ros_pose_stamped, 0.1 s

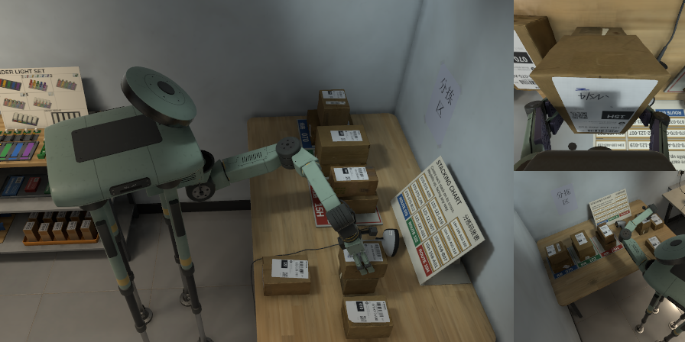R 666 -481 157, 43 -15 -89, 34 94 0, 99. Base. Camera -15 -1185 1438, 27 67 -69, 93 -38 -1
pose: {position: {x: 0.6663, y: -0.4811, z: 0.1569}, orientation: {x: 0.168, y: 0.958, z: -0.039, w: 0.229}}
gripper: {position: 0.0989}
base: {forward: 0.0000, left: 0.0000, turn_left: 0.000}

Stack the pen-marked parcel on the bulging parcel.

pose: {position: {x: 0.6663, y: -0.4811, z: 0.1649}, orientation: {x: 0.168, y: 0.958, z: -0.040, w: 0.229}}
gripper: {position: 0.0941}
base: {forward: -0.0001, left: -0.0002, turn_left: 0.000}
